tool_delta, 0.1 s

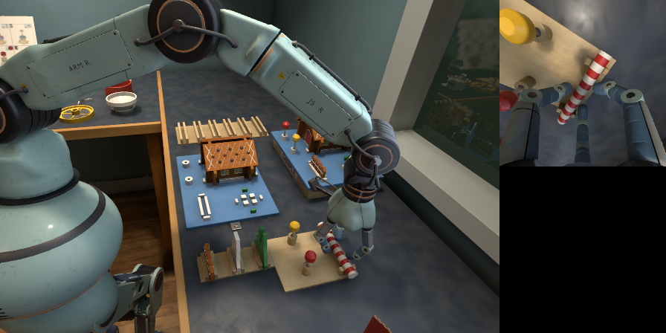R 219 502 420, 0 100 0, 96 0 27, 38, tips 0 -27 147, 23 13 146, -24 13 147. Base. Camera 532, 3 58 81, 100 -5 0

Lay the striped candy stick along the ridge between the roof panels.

R500500500500500500491t500505500i496498500m504498500
